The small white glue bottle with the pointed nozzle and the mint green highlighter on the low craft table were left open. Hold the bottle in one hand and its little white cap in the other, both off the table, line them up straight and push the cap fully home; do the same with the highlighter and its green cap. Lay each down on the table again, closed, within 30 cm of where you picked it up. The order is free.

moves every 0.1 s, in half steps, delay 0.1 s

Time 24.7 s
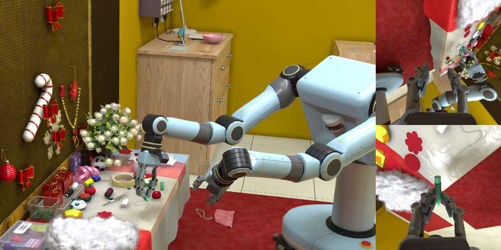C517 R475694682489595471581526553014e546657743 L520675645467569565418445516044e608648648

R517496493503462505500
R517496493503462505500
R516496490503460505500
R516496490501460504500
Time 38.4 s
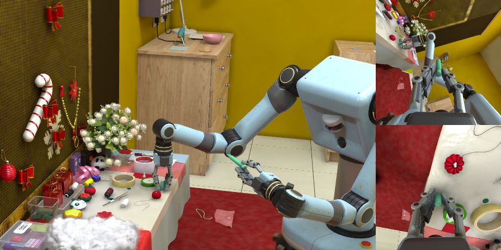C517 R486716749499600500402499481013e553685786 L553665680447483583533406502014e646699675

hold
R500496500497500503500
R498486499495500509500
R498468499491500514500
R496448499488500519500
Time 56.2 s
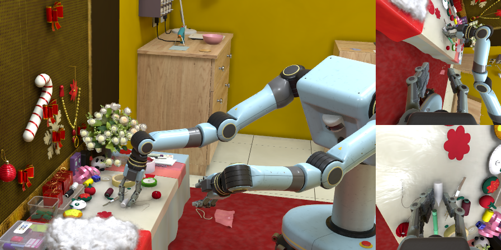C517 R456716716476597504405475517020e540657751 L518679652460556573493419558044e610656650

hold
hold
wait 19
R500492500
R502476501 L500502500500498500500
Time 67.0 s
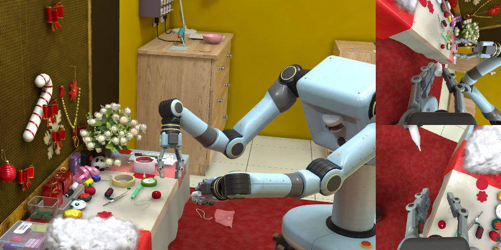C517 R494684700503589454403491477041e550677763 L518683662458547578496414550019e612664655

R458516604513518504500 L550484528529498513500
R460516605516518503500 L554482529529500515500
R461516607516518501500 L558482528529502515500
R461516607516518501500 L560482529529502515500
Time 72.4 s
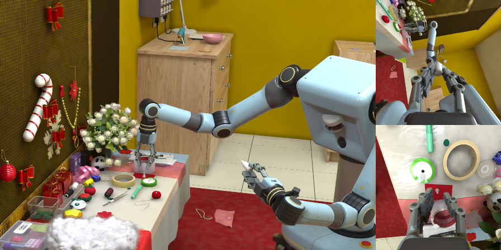C517 R467706777493600497402494517024e544671806 L559668680459481589526404491019e647698672

R502540515505500491500
R501542509502500492500
R501534502
R500526500
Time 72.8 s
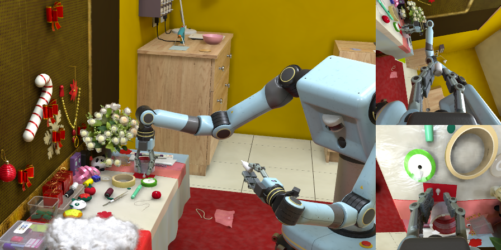C517 R468714780500600500401500517024e543672804 L559668680459481589526404491019e647698672

R500514500
R502508501
hold
R500502500
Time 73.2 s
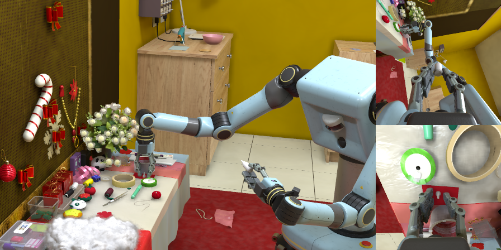C517 R468717780500600500401500517024e544672803 L559668680459481589526404491019e647698672

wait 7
R500502500502500501490
R500502500502500501490
R500502500500500500490
R500502500500500500492
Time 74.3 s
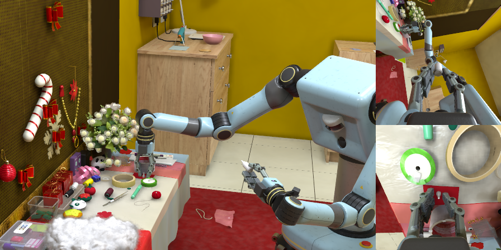C517 R468717780500600500401500517015e544673803 L559668680459481589526404491019e647698672

R500500500500500500493
R500500500500500500495
R501502502500500500495
R502502501500500500495
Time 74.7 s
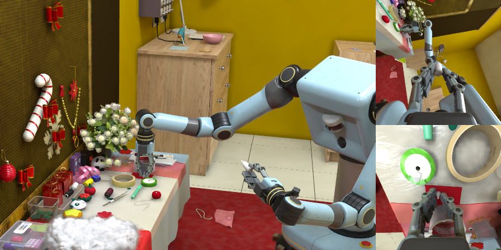C517 R468717780500600500401500517010e544672802 L559668680459481589526404491019e647698672

hold
hold
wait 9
R500490500
R500474500
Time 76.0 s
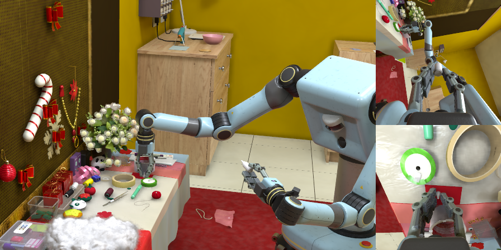C517 R468717780500600500401500517010e544673803 L559668680459481589526404491019e647698672

R499450502499500502500
R501434498497500503500
R506426487492498506500
R514434475487492509500
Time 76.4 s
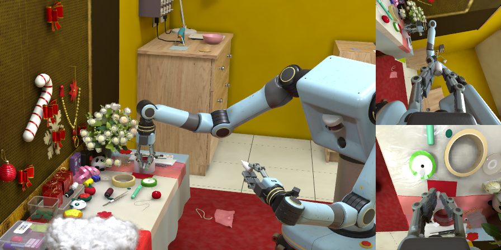C517 R468706779498600499401498517010e543670805 L559668680460481589526404491019e647698672

R528450456481486509500
R542464438475482507500
R552474426469480505500
R557478423466478502500
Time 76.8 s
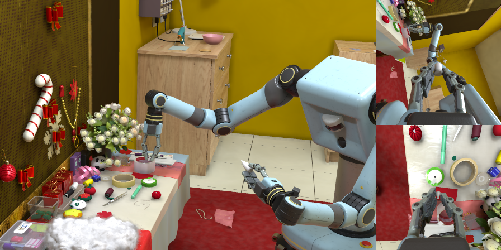C517 R474695769492598485401493508010e544670811 L559668680460481589526404491019e647698672

R559478422466476502500
R562478421465476500500
R566476422465478500500
R567474424463478497500
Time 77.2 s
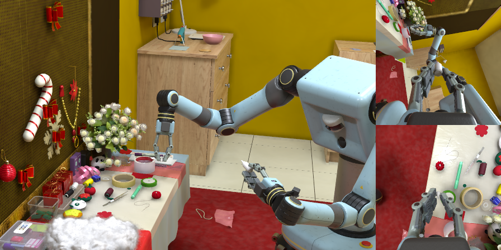C517 R487690753494592461401491493010e549672817 L559668680460481589526404491019e647698672

R571472425463480497500
R573472426464480495500
R574470429464480495500
R575468431462480493500
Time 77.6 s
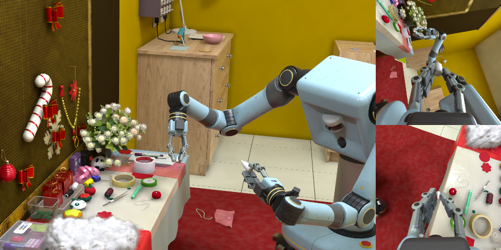C517 R499685740501582442402490483010e552674821 L559668680460481589526404491019e647698672

R577468434463480491500
R578468436463482491500
R579466440464482489500
R580466443464482487500
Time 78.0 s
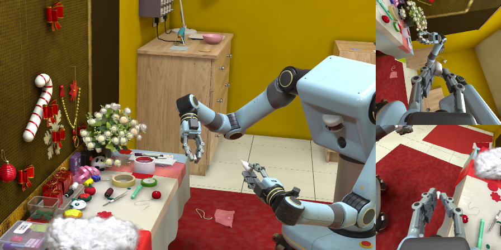C517 R515678726514565425404489473010e556678821 L559668680459481589526404491019e647698672

R580464445464482487500
R579464447464484487500
R578462451465484485500
R575464452467484484500
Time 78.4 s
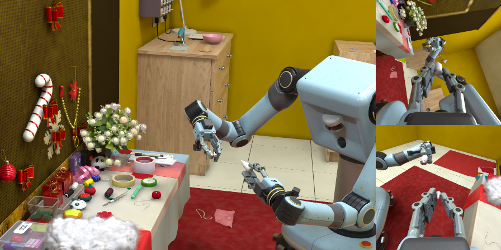C517 R533669714530540413408489463010e562685817 L559668680459481589526404491019e647698672

R567472452473488485500
R557482451480490490500
R544496453487494494500
R531504455
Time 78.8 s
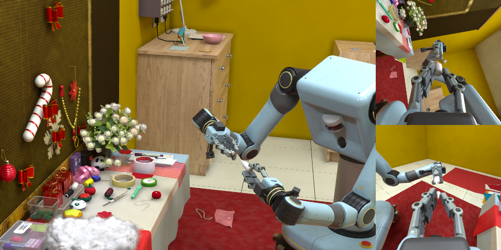C517 R546664703540522411410490457010e570694805 L559668680459481589526404491019e647698672

R518506468
R508504481500500500500
hold
R501502498
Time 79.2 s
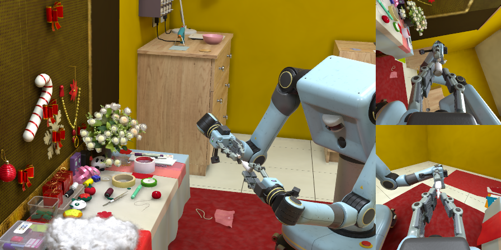C517 R550665698541520411410490457010e576698794 L559668680459481589526404491019e647698672

hold
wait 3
R501502502
R501504502
hold
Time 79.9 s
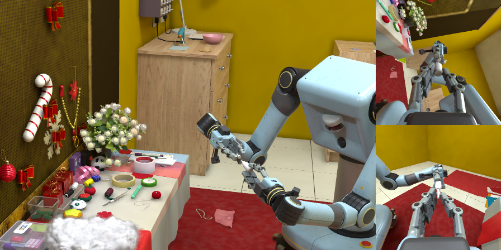C517 R550665698541520411410490457010e576698794 L559668680459481589526404491019e647698672

hold
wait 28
R501502496
R504504495498500499500
R505506489
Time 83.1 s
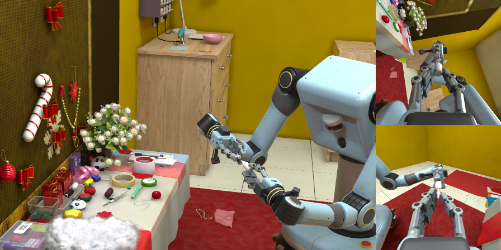C517 R550665697541520411410490457010e576699794 L559668680459481589526404491019e647698672

R507508485498502499500
R508508481
R509508484
R509506484
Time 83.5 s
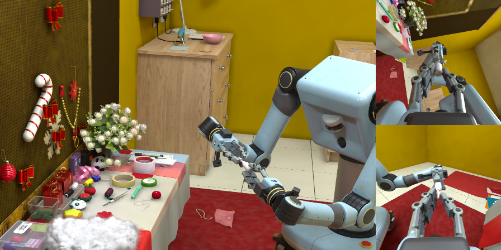C517 R551667694540519410410490458010e579700790 L559668680459481589526404491019e647698672

R507504485
R506504487
R505504489
R505504489
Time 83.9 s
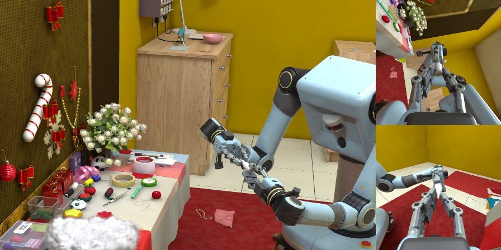C517 R553667691540519410410490457010e582701785 L559669680459481589526404491019e647698672

R505504489
R505502489
R505502489
hold
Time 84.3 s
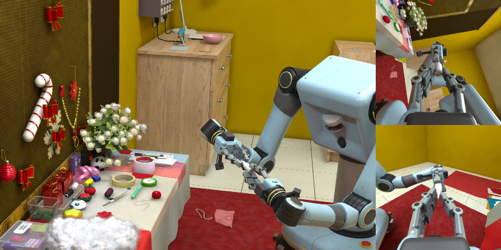C517 R553668690540519411410490457010e583701784 L560669679459481589526404491019e647698671

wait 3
R501502496
R500500500
R499500504
R499500504
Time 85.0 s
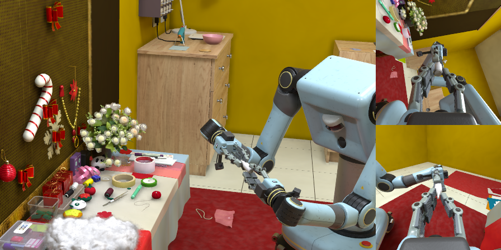C517 R553668691540519411410490457010e582701784 L560669679459481589526404491019e647698671

R499500504
R499500504
R499500504
hold
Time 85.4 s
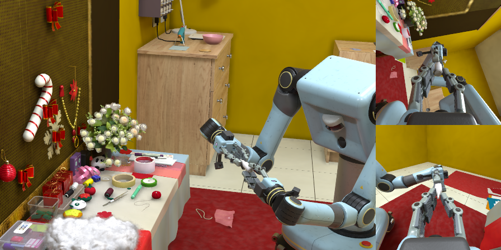C517 R553667692540519411410490457010e582701785 L559668680459481589526404491019e647698672

hold
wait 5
R499500502498500499530
hold
R499502502500500500500
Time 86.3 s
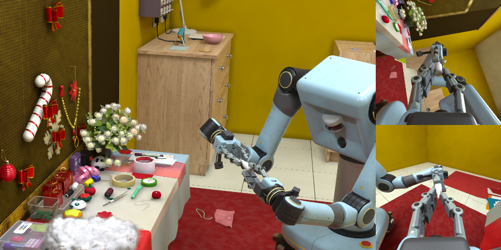C517 R552667692540518410410490457013e582701786 L559668680459481589526404491019e647698672

hold
hold
hold
R497504497502500501500 L496504499498500499500
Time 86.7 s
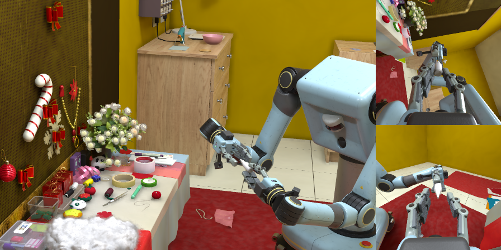C517 R552667692540519410410490457040e581701786 L559668680459481589526404491019e647698672

R487508494506500502500 L487506494494500498500
R471518487513502506500 L471512487487500494500
R453528477522504511500 L452518479476498489500
R437538466529506513500 L437524472469498484500
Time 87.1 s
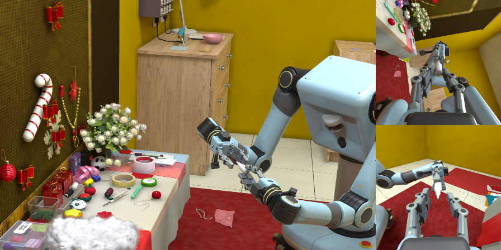C517 R548670690539525412410490457040e579700784 L555670678459487590523403497019e644697670

R431542460535506515500 L428526468465496483500
R427542457537506516500 L425528466465496483500
R428540455537506516500 L423528466463496484500
R429538453537506516500 L423528464463496484500
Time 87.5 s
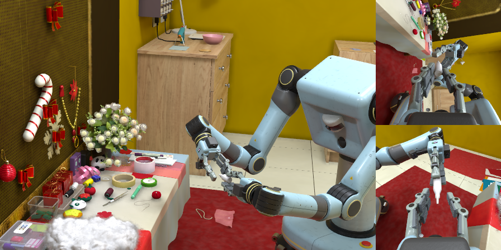C517 R534678681532549419410491458040e571695769 L540675672458513590512403520019e631687663

R429536451536506517500 L424528462464496483500
R432534450535506517500 L426528463464494483500
R434532449535506515500 L425526465464494483500
R443526455531506514500 L437524468467496486500
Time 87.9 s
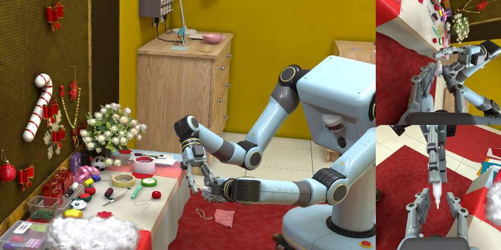C517 R519685671524571434409492459040e565684752 L524681665460540583500410543019e617672657

R456518466526506512500 L449518474474498490500
R471512479516504509500 L467512484481496494500
R485506487508502507500 L484506491
L495504496496498499500
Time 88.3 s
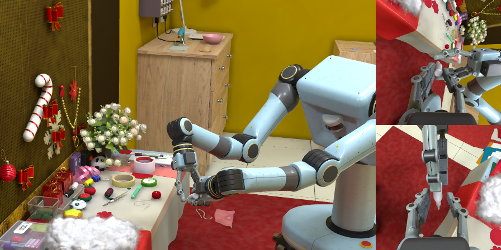C517 R512688665518581445409493460040e560673741 L515684660462554575494418556019e608656653

R500502500499502502500
hold
hold
hold
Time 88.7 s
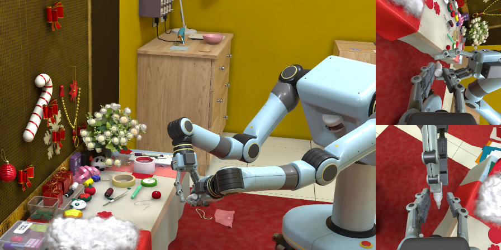C517 R511688664516582446409492460040e560673741 L515684660462556574493419558019e607655653

hold
hold
hold
hold
R500500500
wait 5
R502502501500500500460
hold
hold
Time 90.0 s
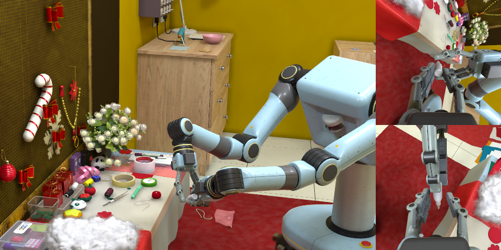C517 R511688664516582446409492460034e560673741 L515684660462556574493419558019e608655653

R500500500
hold
hold
hold
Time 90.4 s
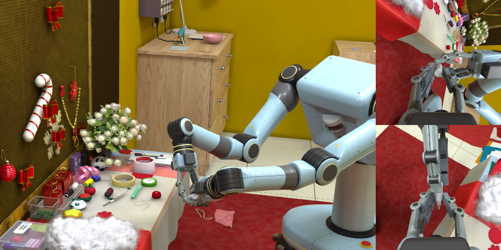C517 R511688664517582446409492460018e560673741 L514684660462556574493419558019e607655653

hold
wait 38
L502502501500500500525
hold
hold
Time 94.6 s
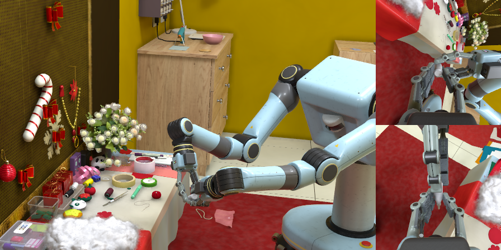C517 R511688664517582446409492460018e560673741 L515684660462555574493419558021e607655653

hold
hold
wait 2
R498504508 L503498497
R493510515 L504494493500500500540
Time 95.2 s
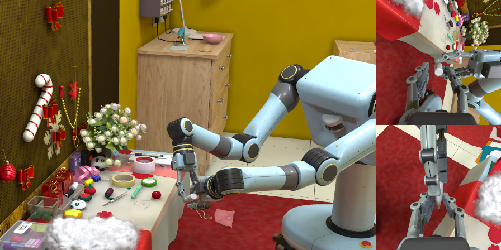C517 R511688664516582446409492460018e560673741 L515684660462555574493419558044e608655653

R483516535504506499500 L509488484500500500540
R475518555506512500500 L514480475500500500540
R464514577511518499500 L518476470500500500540
R457510592515524498500 L516476469500500500533
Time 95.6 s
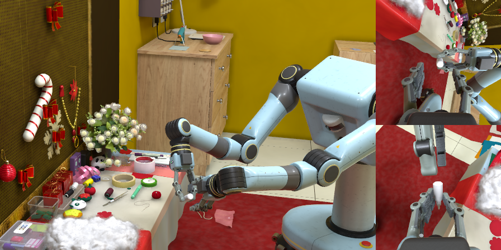C517 R508691671514584447407493464018e559675745 L516682656462556574493419558071e608655652

R453506601519530500500 L516478469
R453506605521532500500 L515480473
R455508607521532500500 L510488482
R457510608521532500500 L505492489
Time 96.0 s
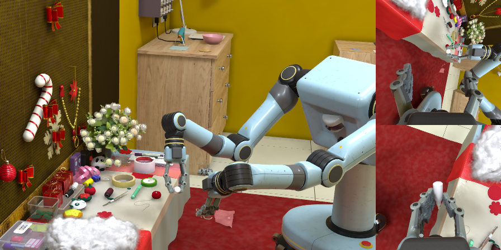C517 R498692691505589455402497483018e555679756 L520677650462556574493419558104e610654648

R457512608518534501500 L504498495
R459512607517534505500
R461514607519534506500
R461516607519534506500
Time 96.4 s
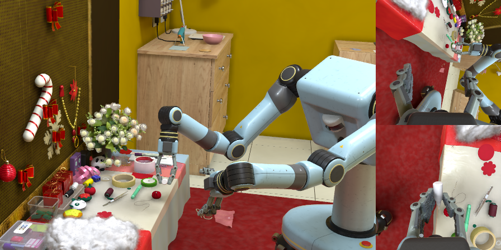C517 R489694713494594467400496506018e552681769 L520676649462556574493419558104e610653647

R463518608520532504500
R466520605518530503500
R473530590516526503500
R479540569513520504500
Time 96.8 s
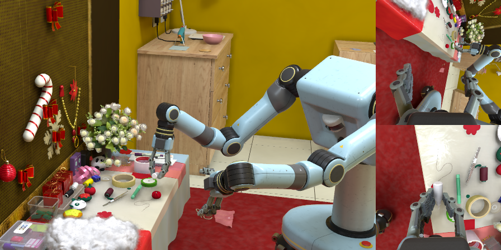C517 R481698735485597482404491528018e550681783 L520676649462556574493419558104e610653647

R487552542510512503500
R494560519504506501500
R500558506
R502548501
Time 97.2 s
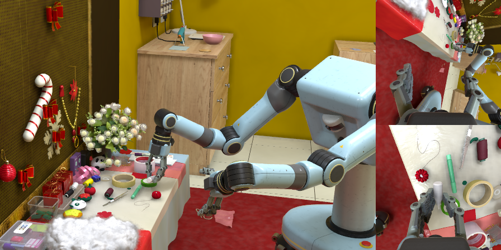C517 R478706745483598490408488537018e552683789 L520676649462556574493419558104e610653647

R502536499
R501524498
R500514500
R500508500
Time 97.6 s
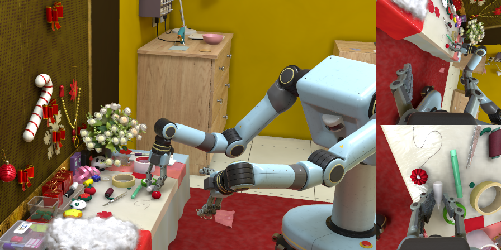C517 R478716745483598490408488537018e554685789 L520676649462556574493419558104e610653647

hold
hold
hold
hold
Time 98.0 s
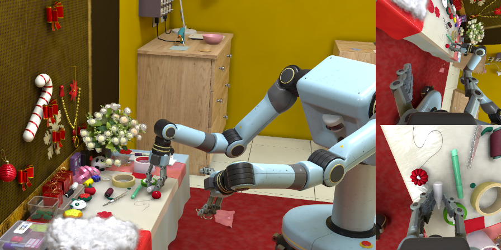C517 R478716745483598490408488537018e554685789 L520676649462556574493419558104e610653647

R499506502
hold
hold
hold
R500502500
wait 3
R500502500
hold
hold
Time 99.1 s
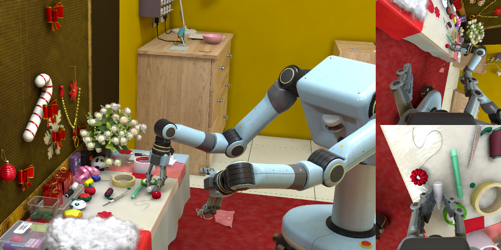C517 R478716745483598490408488537018e554685789 L520676649462556574493419558104e610653647

hold
R500502500500500500515
hold
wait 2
R502502501
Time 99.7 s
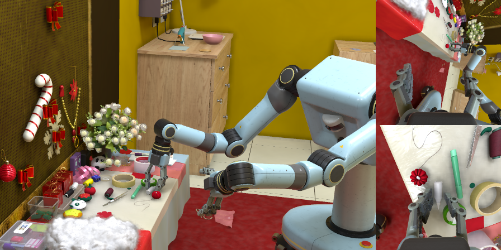C517 R478716745483598490408488537032e554685789 L520676649462556574493419558104e610653647

R502496501
R499486502500500500540
R500464500499500502540
R504442499499500502540
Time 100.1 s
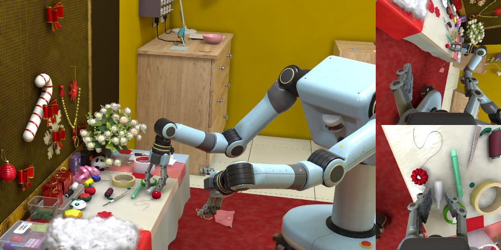C517 R478715745483598490408488537033e554685789 L520676649462556574493419558104e610653647

R515428498496500505540
R530426499493500508540
R551432497490500514540
R566436495486500517500
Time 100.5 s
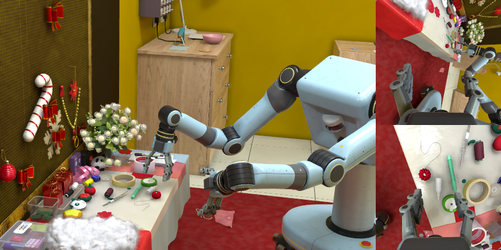C517 R481701745479597488409485538078e552684791 L520676649462555574493419558104e610653647

R568444496485498516500
R560454495486498512500
R543470496489498507500
R524484497
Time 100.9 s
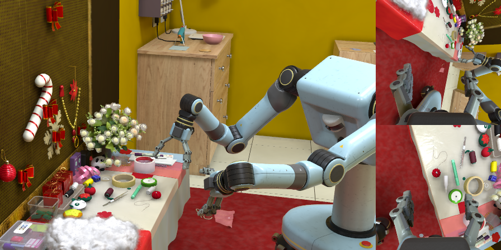C517 R494689744468592479411478539104e557686802 L520676649462555574493419558104e610653647

R511496499
hold
R500500500500500500500
R500500500
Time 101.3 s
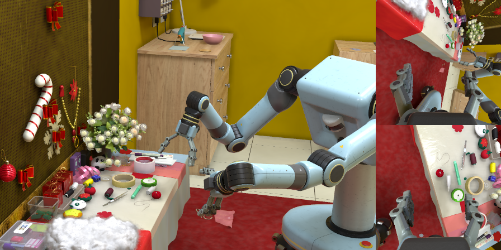C517 R497687744467591476411478539104e557686804 L520676649462556574493419558104e610653647

hold
hold
hold
hold
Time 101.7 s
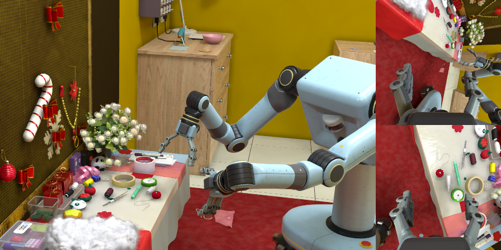C517 R497686744467591476411478539104e557686804 L520676649462556574493419558104e610653647

hold
hold
hold
hold
